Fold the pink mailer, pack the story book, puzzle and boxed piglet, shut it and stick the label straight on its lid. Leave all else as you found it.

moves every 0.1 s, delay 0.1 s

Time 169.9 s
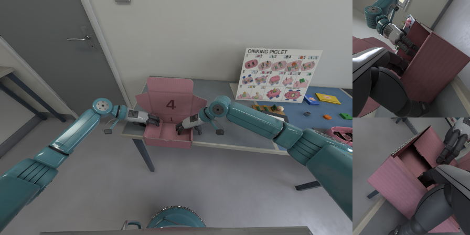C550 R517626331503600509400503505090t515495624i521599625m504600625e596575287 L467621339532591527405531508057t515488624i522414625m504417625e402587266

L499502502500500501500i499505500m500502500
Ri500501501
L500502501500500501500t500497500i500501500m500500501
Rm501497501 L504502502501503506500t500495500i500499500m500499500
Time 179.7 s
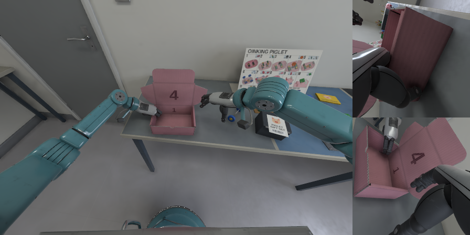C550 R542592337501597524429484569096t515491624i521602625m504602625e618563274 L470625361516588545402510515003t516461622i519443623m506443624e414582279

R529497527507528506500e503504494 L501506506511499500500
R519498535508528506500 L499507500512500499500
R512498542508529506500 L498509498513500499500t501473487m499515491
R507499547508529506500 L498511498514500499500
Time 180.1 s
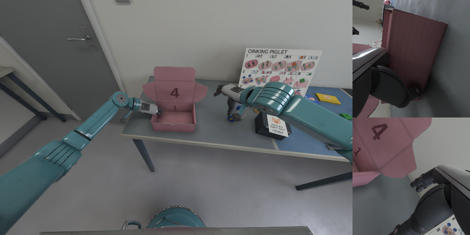C550 R553590350504594533465470589096t515491624i521602625m504602625e620565271 L470625364516581556402509515003t518461622i520443623m507443624e415584279

R505499545508527506500 L498514498515500500500t502470484m498511494
R502500529505517504500
hold
R499501503 L499515499505500503500
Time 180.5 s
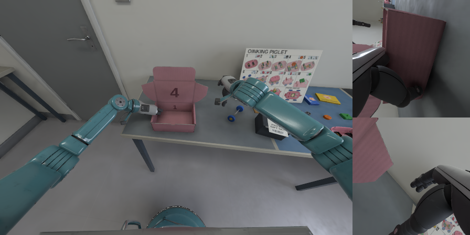C550 R555589365508592539497461592096t515491624i521602625m504602625e608573279 L470624364516577562401509515003t519460622i520442624m506443625e413586276

R498501501500500499500 L500514499501499505500
L501511500498498506500
L501507500497498506500
L501505501495497506500
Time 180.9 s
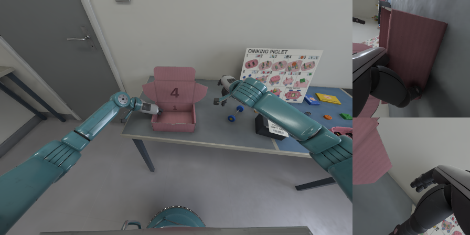C550 R554589365509592539496461592096t515491624i521602625m504602625e608573280 L470625364509583554401503512002t518460622i519442624m505443624e415583279

L501504501493496506500
hold
hold
Lt503470484m499510496
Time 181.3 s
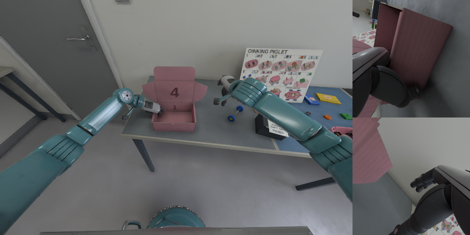C550 R554589365509592539496461592096t515491624i521602625m504602625e607573280 L470625364503587549400498509002t518461622i519443623m505443624e417581282

R500501501
L500500501500500500500
hold
L500501500
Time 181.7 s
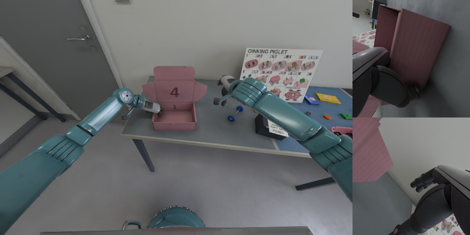C550 R554590365509592539496461592096t515491624i521602625m504602625e608573279 L471625364503587550400498509002t518460622i519442624m503444624e417581281

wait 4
Lt501482492i501511496m501505498
Lt500498500i500501500m500501500
Lt500501500i500499500m500499500
Lt500501500i499499500m500499500
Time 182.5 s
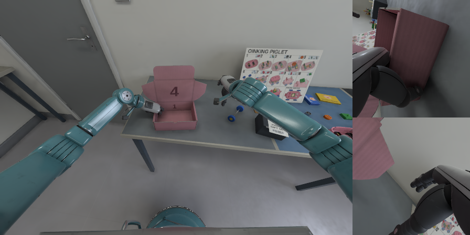C550 R554590365509592539496461592096t515491624i521602625m504602625e607573280 L471625364503587550400499509005t518462623i519441624m503443624e416581281

Lt500501499i500498499m500498499
Lt500502500i500498500m500497500
Lt499511501i501490501m500490501
Lt498517501i501484501m500485501
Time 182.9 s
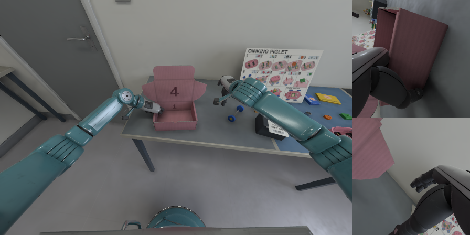C550 R554590365509592539496461592096t515491624i521602625m504602625e607573280 L470625364503587549400498509009t518464622i519438624m503440624e416581281

Lt498515501i502486501
Li502493501
Li501500501m501498501
hold
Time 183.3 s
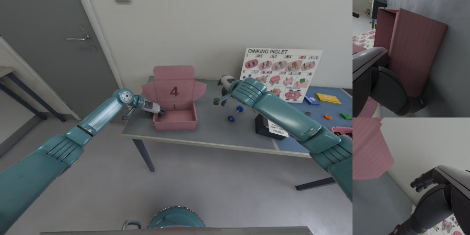C550 R554590365509592539496461592096t515491624i521602625m504602625e607573280 L470625364503587550400498509039t516480624i521424625m503426625e416581281

Li500502500
hold
L500489500499499500500t500500501
L500466500498498500500m500499500
L498446499498497500500
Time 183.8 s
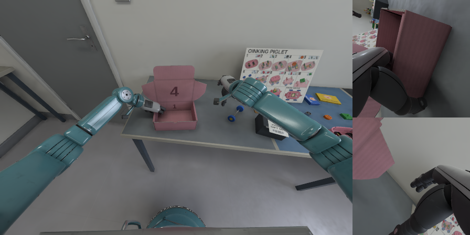C550 R554590365509592539496461592096t515491624i521602625m504602625e607573279 L471619364503587548400499508040t516481624i521426626m504426626e415579282

L494438496497497500500
L485446487495495500500
L472463472493492499500
L461479461492489498500
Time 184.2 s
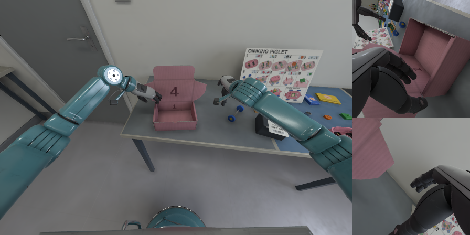C550 R554590365509592539496461592096t515491624i521602625m504602625e607573279 L466598360500590544400499501040t516481625i521426626m504425626e410573284

L455489456492489498500
L454493456491489499500
L454494455491489499500
L454494455491488499500
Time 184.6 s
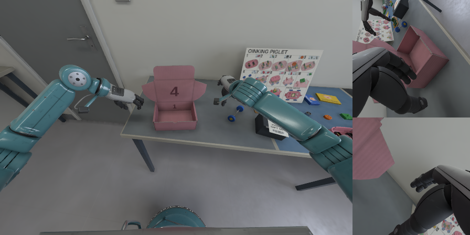C550 R554590365509592539496461592096t515491624i521602625m504602625e608573279 L448593341496594533401501485040t516481625i521426626m504425626e392572270

L454495455491488498500
L454495455491489498500e462470449
L453494455491489498500
L462495463492491499500
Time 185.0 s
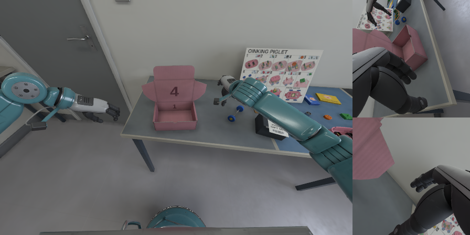C550 R554590365509592539496461592096t515491624i521602625m504602625e608573279 L426590318493598519406500466040t516481625i521426626m504425626e372559243

L481498481495495500500
L495500496
hold
L500500500
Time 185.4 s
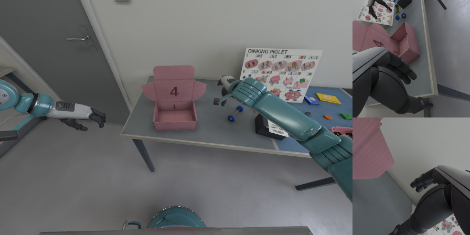C550 R554590365509592539496461592096t515491624i521602625m504602625e607573279 L421590313493599515408499462040t516481625i521426626m504425626e369552237

hold
hold
L500500500
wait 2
B500499500
B501494499
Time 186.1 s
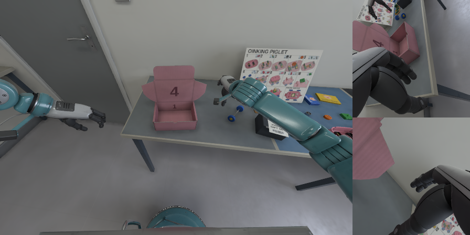C550 R554590365509592539496461592096t515491624i521602625m504602625e607573280 L421590313493599515407499462040t516481625i521426626m504425626e369552237

B503486498
L501499500 B505478497
B507471496
B508465495
